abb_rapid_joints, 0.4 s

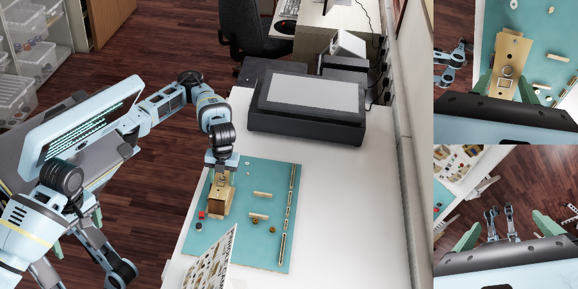R joints 140 31 -58 119 -55 115 -80, 340 -133 333, 0 0 -100, 0 -100 0, 110. L joints 107 94 -70 130 -87 91 -28, 354 430 106, 1 0 -100, 90 43 0, 55. Torso joints 300. Base. Camera 1047 -508 1257, -46 61 -65, 79 62 1
T_ROB_R: MoveAbsJ [140.4,31.4,-58.5,119.1,-55.1,115.5,-80.0], vmax, fine, tool0;
T_ROB_R: g_MoveTo 110.0;
T_ROB_L: MoveAbsJ [107.1,94.4,-70.0,130.0,-87.0,91.2,-28.4], vmax, fine, tool0;
T_ROB_L: g_MoveTo 55.1;
Set_torso [300.0];
Set_base [0.0,0.0,0.0];

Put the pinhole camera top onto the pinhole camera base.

T_ROB_R: MoveAbsJ [140.4,31.3,-58.5,119.1,-55.1,115.5,-80.0], vmax, fine, tool0;
T_ROB_L: MoveAbsJ [106.6,94.6,-70.2,130.0,-87.3,90.5,-28.5], vmax, fine, tool0;
T_ROB_L: g_MoveTo 45.1;
